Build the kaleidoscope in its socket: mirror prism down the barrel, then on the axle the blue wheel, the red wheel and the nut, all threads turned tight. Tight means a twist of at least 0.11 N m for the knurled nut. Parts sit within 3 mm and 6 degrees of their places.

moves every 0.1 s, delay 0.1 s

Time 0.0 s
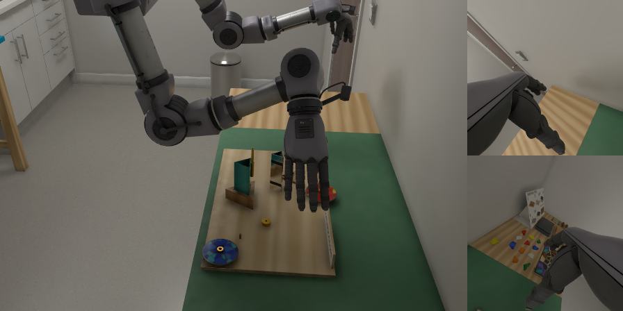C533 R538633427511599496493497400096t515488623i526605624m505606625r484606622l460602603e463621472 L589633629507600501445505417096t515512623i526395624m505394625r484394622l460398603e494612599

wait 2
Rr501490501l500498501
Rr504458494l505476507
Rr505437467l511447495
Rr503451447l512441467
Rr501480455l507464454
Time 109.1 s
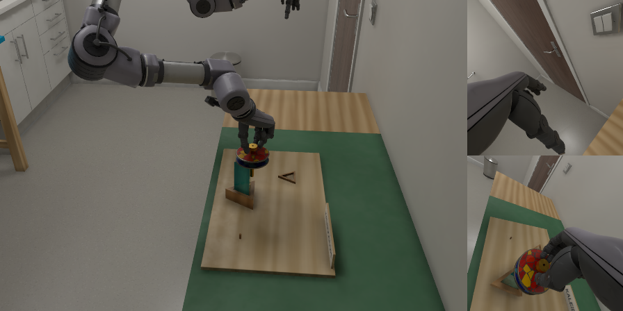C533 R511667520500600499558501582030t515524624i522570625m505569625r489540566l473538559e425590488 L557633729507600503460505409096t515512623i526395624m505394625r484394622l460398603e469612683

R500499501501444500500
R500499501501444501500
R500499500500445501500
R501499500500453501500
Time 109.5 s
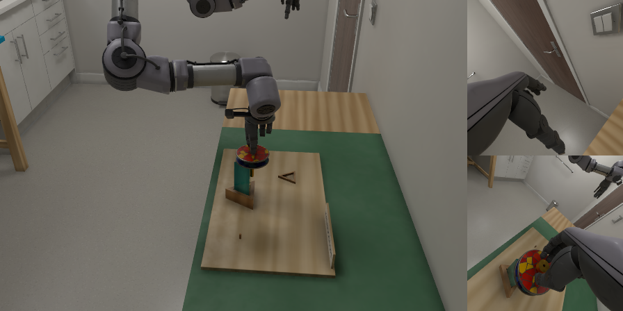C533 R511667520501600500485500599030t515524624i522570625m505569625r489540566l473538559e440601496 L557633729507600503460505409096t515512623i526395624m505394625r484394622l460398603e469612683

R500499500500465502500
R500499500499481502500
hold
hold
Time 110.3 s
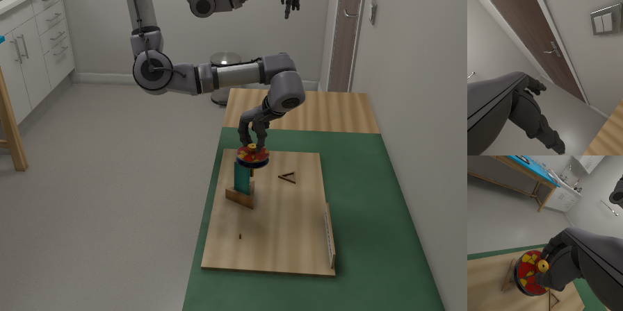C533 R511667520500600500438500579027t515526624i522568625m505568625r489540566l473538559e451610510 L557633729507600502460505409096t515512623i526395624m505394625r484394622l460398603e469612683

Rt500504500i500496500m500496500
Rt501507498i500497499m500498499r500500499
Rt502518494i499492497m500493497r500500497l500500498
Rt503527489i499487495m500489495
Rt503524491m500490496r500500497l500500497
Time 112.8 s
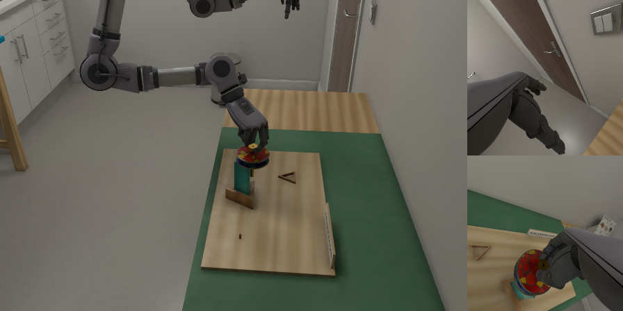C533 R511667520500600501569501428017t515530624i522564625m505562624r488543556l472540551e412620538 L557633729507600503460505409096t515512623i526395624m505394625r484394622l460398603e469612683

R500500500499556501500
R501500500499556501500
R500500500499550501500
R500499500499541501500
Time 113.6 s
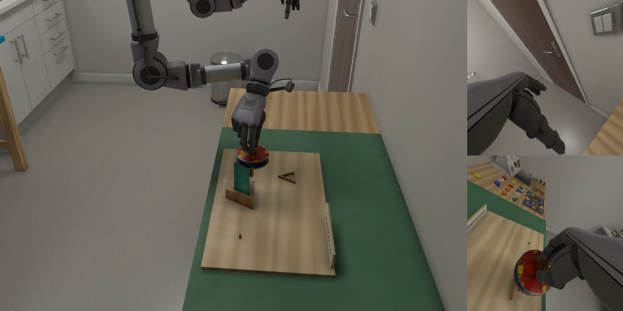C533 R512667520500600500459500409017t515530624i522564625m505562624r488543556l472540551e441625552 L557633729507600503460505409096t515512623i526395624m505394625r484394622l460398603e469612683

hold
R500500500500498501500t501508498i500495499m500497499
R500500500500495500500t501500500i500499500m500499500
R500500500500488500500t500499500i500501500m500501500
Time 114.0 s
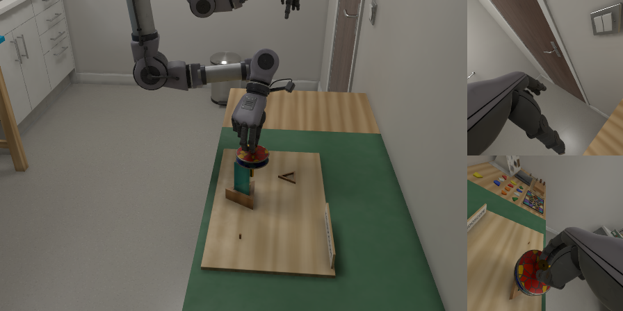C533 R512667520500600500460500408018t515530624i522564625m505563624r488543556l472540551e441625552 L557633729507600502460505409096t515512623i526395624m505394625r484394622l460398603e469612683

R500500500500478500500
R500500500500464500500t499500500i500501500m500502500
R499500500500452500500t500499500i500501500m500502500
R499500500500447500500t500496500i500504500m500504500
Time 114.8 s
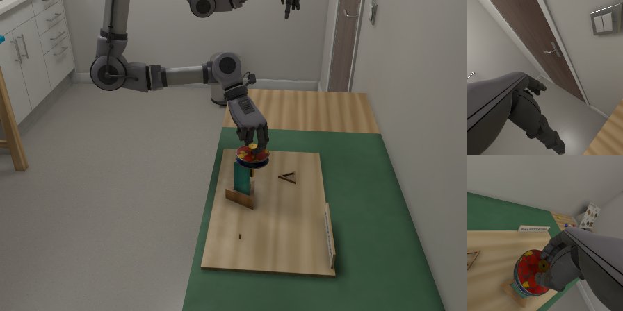C533 R512667520499600500568501427029t515525624i522569625m505568624r488542556l472540551e415621542 L557633729507600502460505409096t515512623i526395624m505394625r484394622l460398603e469612683

R500499500501445499500r500499505l501498506
R499499500501445499500m500501500r500499505
R500500500501444499500r500499505l500500503
R500500500501445500500
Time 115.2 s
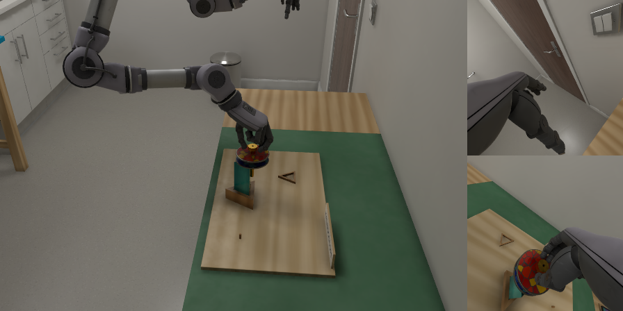C533 R511667521499600499600501496030t515524624i522570625m505569625r489541563l473537558e407609515 L557633729507600502460505409096t515512623i526395624m505394625r484394622l460398603e469612683

R500499499501447500500
R500499500502450500500
R500499499501452501500
R500500499501452501500
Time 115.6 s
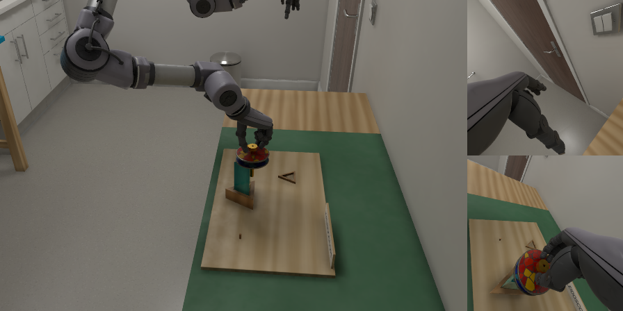C533 R511667521500600499577500564030t515524624i523570625m505570625r489540566l473538559e417593491 L557633729507600502460505409096t515512623i526395624m505394625r484394622l460398603e469612683

R500499500501448501500
R501498501502445501500
R501498501501444501500
R500499501501445501500
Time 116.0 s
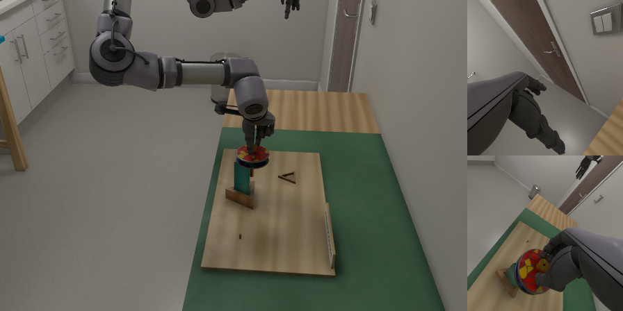C533 R511667520501600499513501599030t515524624i523570625m505570625r489540566l473538559e432594490 L557633729507600503460505409096t515512623i526395624m505394625r484394622l460398603e469612683

R500499500501447501500
R500499500500455502500
R501499501500465502500
R500499501500480501500
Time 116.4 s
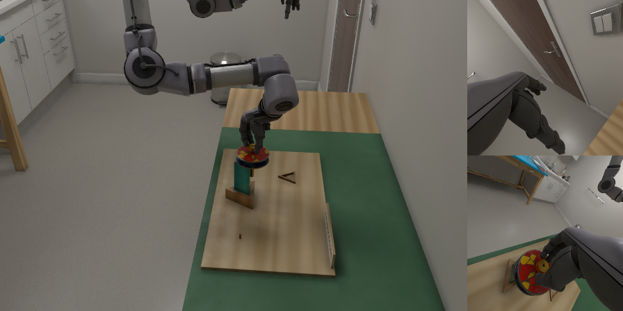C533 R511667520501600501448500585030t515524624i523570625m505570625r489540566l473538559e447607504 L557633729507600503460505409096t515512623i526395624m505394625r484394622l460398603e469612683

hold
R499500499499499501500
R500500500
Rt500501500i500499500m500498500
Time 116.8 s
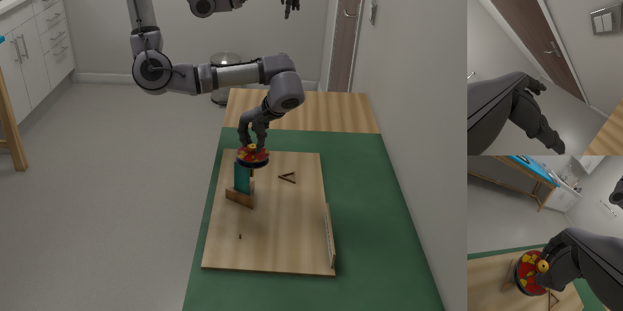C533 R511667520500600501438500579030t515524624i523570625m505570625r489540566l473538559e451610509 L557633729507600503460505409096t515512623i526395624m505394625r484394622l460398603e469612683

Rt500504500i500495500m500495500
hold
Rt500504500i500495500m500495500
Rt500504500i500495500m500495500
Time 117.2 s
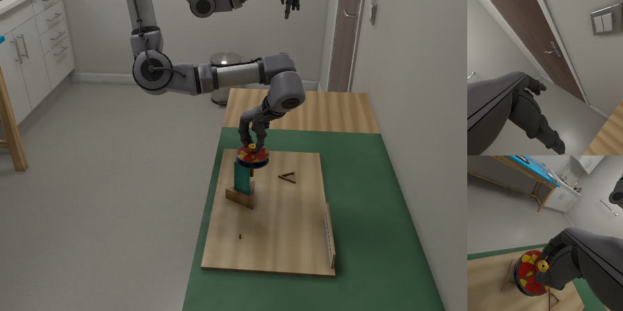C533 R511667521500600500438500579023t515527624i522565625m505565625r489540566l473538559e451610509 L557633729507600502460505409096t515512623i526395624m505394625r484394622l460398603e469612683

Rt500499500i500495500m500495500
Rt501505499i500497499m500498499
Rt502520494i499492497m500493496r500500498l500500498
Rt504532488i499487495m500488494r500500497
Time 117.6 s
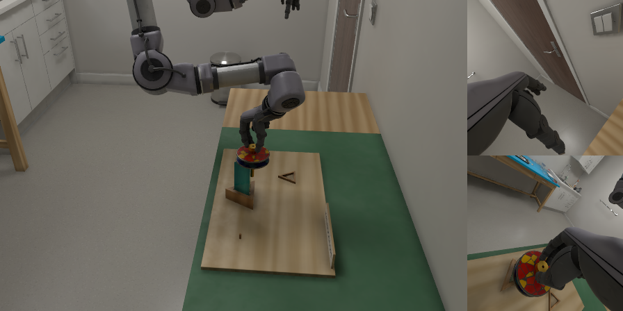C533 R511667521500600500438500579019t515528624i522563625m505562625r489540566l473538559e451610509 L557633729507600503460505409096t515512623i526395624m505394625r484394622l460398603e469612683

Rt504534486i499483494m500485493r500500497l500500497
R500500500500502500500i499482493m500484492r500500497
R500500500500511500500r500500497l500500498
R500500500500524500500r500500497l500500498
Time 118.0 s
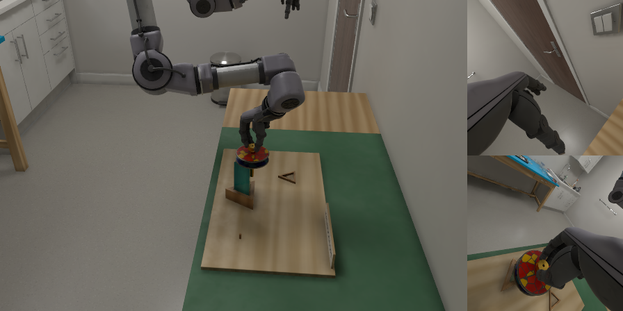C533 R511667520500600500440500580016t514531624i522563625m505562625r489540562l473538556e451610509 L557633729507600503460505409096t515512623i526395624m505394625r484394622l460398603e469612683

R499500500500539500500t505533486m500484493r500501497l500500498
R499501500500550500500
R500500500500556500500r500501497l500501498
R500500500500557499500
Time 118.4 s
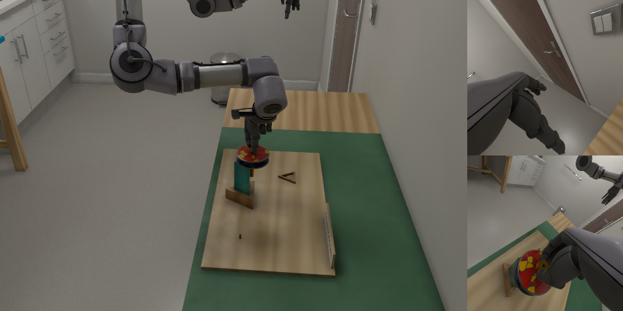C533 R511667520499600499494501600016t514531624i522562625m505561625r488541558l473538554e441602497 L557633729507600502460505409096t515512623i526395624m505394625r484394622l460398603e469612683

R500501500500555499500
R499501500500554499500t505533485r500501499l500501499
R500501500500552499500
R499500501500547499500
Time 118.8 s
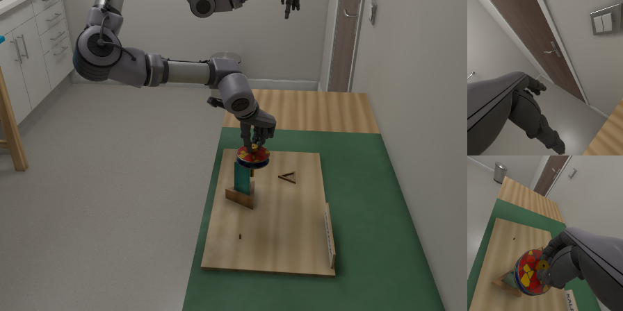C533 R511667520498600500566501575016t514531624i522562625m505562625r488542556l472539552e425590488 L557633729507600502460505409096t515512623i526395624m505394625r484394622l460398603e469612683

R500500501500538499500
R500500500500530498500
R501500500499525499500
R500500500499524500500
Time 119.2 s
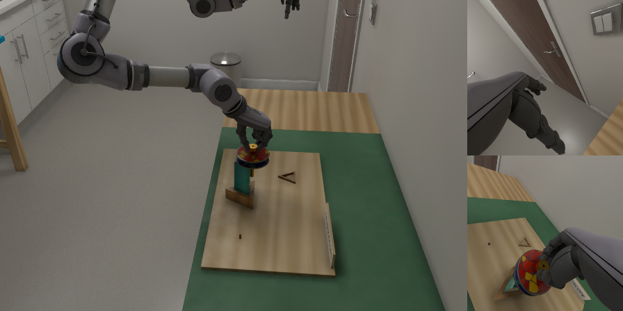C533 R511667521500600501594500534016t514531624i522562625m505562625r488543556l472540552e413596496 L557633729507600502460505409096t515512623i526395624m505394625r484394622l460398603e469612683

R500500500499524500500
R500500500500524500500
R500500500500523500500
R500500500499523500500
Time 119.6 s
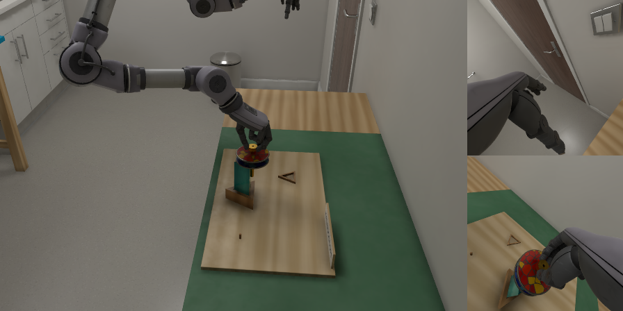C533 R511667521500600501600500500016t514531624i522562625m505562625r488543556l472540552e408604507 L557633729507600503460505409096t515512623i526395624m505394625r484394622l460398603e469612683

R500500500499523500500
R501500500500523500500
R500500500500524500500
R500500500500524500500
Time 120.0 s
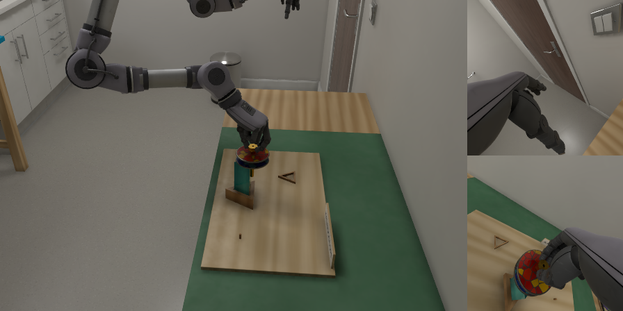C533 R512667521500600501595500468016t514531624i522562625m505562625r488543556l472540552e407612520 L557633729507600503460505409096t515512623i526395624m505394625r484394622l460398603e469612683

R500500500499523500500
R501500500499523500500
R500500500500524501500t507533485l500501499
R500500500500524501500
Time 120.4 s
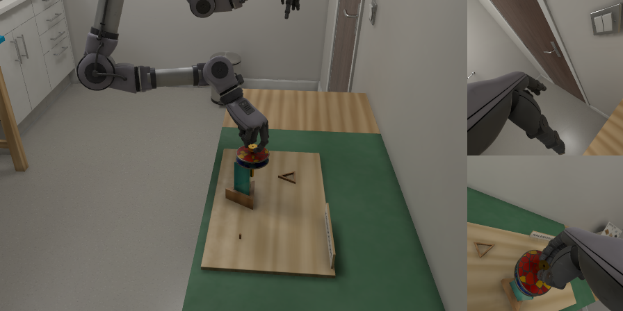C533 R512667521500600500579500438016t512531624i522562625m505562625r488543556l472540552e409617533 L557633729507600503460505409096t515512623i526395624m505394625r484394622l460398603e469612683

R500500499500523500500
R500500500500522500500t510533486m500483492
R500500500500517500500
R500500500499512501500
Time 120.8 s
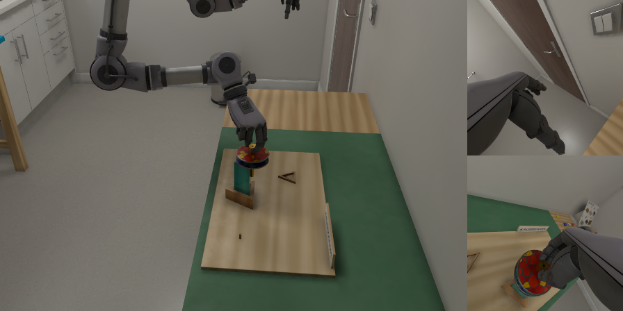C533 R512667521500600501556500417015t511531624i522562625m505561625r488543556l472540551e415621542 L557633729507600503460505409096t515512623i526395624m505394625r484394622l460398603e469612683

R500500500499509501500t512533485
R500500500500497500500
R500500500501494499500
hold
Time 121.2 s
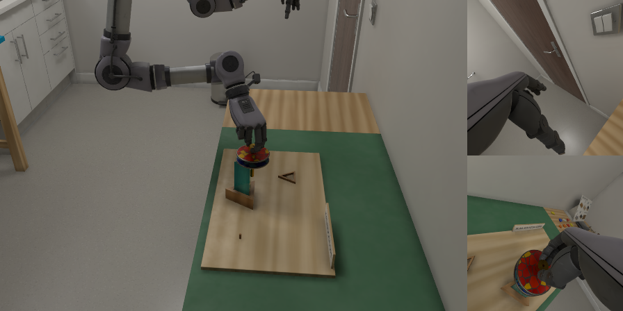C533 R512667521500600500553500415015t513531624i522562625m505561625r488543556l472540551e417622545 L557633729507600503460505409096t515512623i526395624m505394625r484394622l460398603e469612683

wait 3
R500499500t506519494i499490497m500492496
Rt501502500i500499500m500499500
R500498500t500499500i500501500m500501500
R500497500
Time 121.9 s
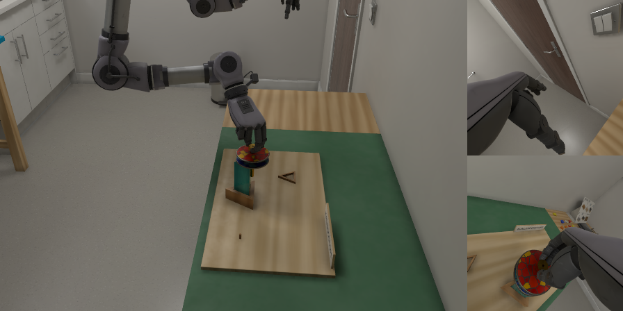C533 R512667520501600501553500415017t513530624i522563625m505561625r488543556l472540551e416622544 L557633729507600502460505409096t515512623i526395624m505394625r484394622l460398603e469612683

R501496500t500500499i500501499m500501499
R501493500i500501500
R500488501t501496500i500504500m500504500
R499484501501499499500t501493500i501507500m500508500r500498504l500498504
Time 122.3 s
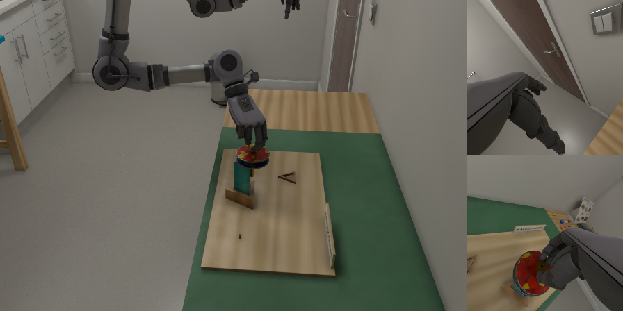C533 R512665520501600501553500415020t513529624i522565625m505563625r488543556l472540551e416622543 L557633729507600502460505409096t515512623i526395624m505394625r484394622l460398603e469612683

R499487505503497496500t502491500i501510500m500511500r500497506l501497505
R499490509505495492500t501490500i501511500m500511500r500498507l501498506
R499493517509492488500t501490500i501511500m500511500r500500506l500499505
R499491523512490484500t501489500i501511500m500511500r500500504
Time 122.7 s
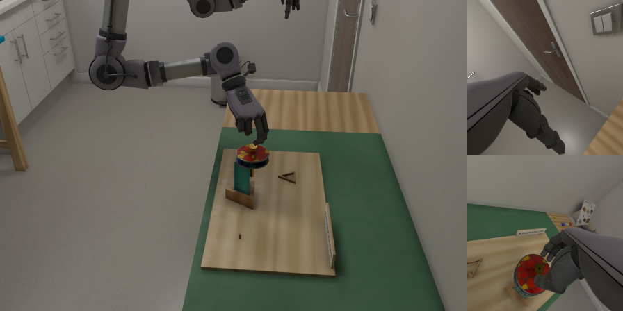C533 R512660523506600504556500417041t514519624i523576625m505574625r489540562l473538556e413621542 L557633729507600502460505409096t515512623i526395624m505394625r484394622l460398603e469612683

R499490528514489482500t500489500i501511500m500511500
R500490530515489482500t500492500m500508500r500500501
R502490533516489483500i500503500
R504491533515490485500
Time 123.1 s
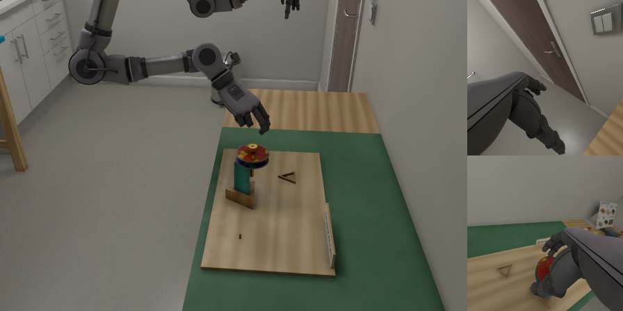C533 R512656534527593525568500427067t515506624i524589625m505588625r489540566l473537559e401616541 L557633729507600502460505409096t515512623i526395624m505394625r484394622l460398603e469612683

R504493529512492489500
R503495522509494492500
R502498511
R501500504502499498500
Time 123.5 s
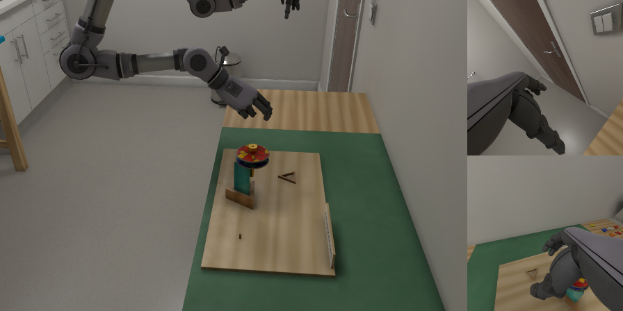C533 R514652546537582543576500435069t515505624i524590625m505589625r489540566l473537559e395614545 L557633729507600503460505409096t515512623i526395624m505394625r484394622l460398603e469612683

R500500501
hold
hold
hold
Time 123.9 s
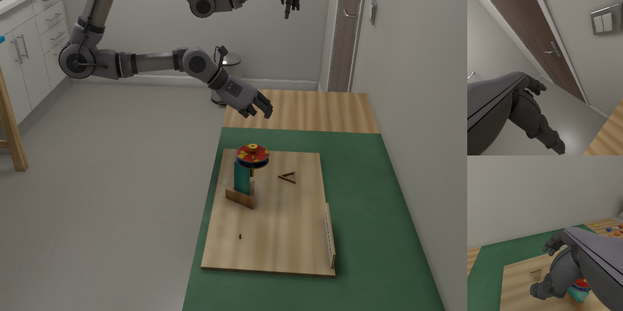C533 R514652548538581545576500436069t515505624i524590625m505589625r489540566l473537559e395614545 L557633729507600502460505409096t515512623i526395624m505394625r484394622l460398603e469612683

hold
hold
hold
hold
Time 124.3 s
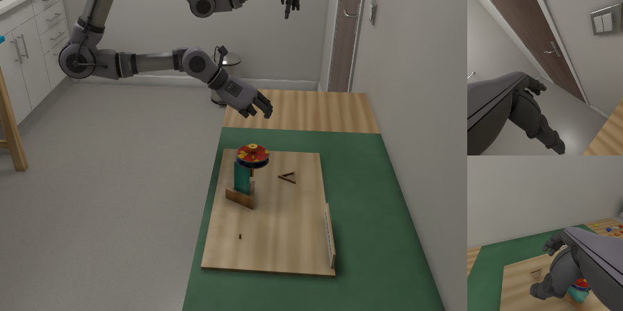C533 R514652548538581545576500436069t515505624i524590625m505589625r489540566l473537559e395614545 L557633729507600502460505409096t515512623i526395624m505394625r484394622l460398603e469612683

hold
hold
hold
hold
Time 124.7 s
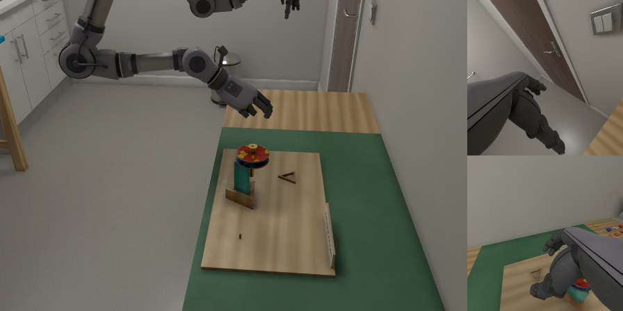C533 R514652548538581545576500436069t515505624i524590625m505589625r489540566l473537559e395614545 L557633729507600503460505409096t515512623i526395624m505394625r484394622l460398603e469612683

done
